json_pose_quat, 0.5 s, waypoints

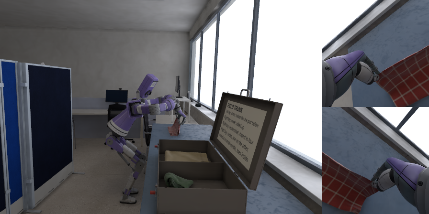R 527 -218 122, -20 0 -98, 98 1 -20, 0, tips 15 43 123, 21 55 126, 4 54 124, -13 50 122. L 527 126 122, -20 1 -98, -98 0 20, 0, tips 15 -42 123, 22 -54 126, 4 -53 124, -13 -49 122. Base. Camera 307 -2293 543, 1 99 -12, 100 -1 3
{"right": {"position": [0.527, -0.218, 0.122], "rotation": [0.070, -0.700, -0.707, 0.069], "gripper": 0.000, "thumb": [0.015, 0.043, 0.123], "index": [0.021, 0.055, 0.126], "middle": [0.004, 0.054, 0.124], "ring": [-0.013, 0.050, 0.122]}, "left": {"position": [0.527, 0.126, 0.122], "rotation": [0.071, 0.702, -0.704, -0.075], "gripper": 0.000, "thumb": [0.015, -0.042, 0.123], "index": [0.022, -0.054, 0.126], "middle": [0.004, -0.053, 0.124], "ring": [-0.013, -0.049, 0.122]}, "base": [0.000, 0.000, 0.000]}

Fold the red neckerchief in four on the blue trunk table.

{"right": {"position": [0.566, -0.218, 0.087], "rotation": [0.077, -0.702, -0.703, 0.077], "thumb": [0.016, 0.053, 0.119], "index": [0.020, 0.046, 0.122], "middle": [0.004, 0.052, 0.124]}, "left": {"position": [0.566, 0.126, 0.086], "rotation": [0.081, 0.701, -0.703, -0.084], "thumb": [0.016, -0.052, 0.120], "index": [0.021, -0.045, 0.122], "middle": [0.004, -0.051, 0.123]}}
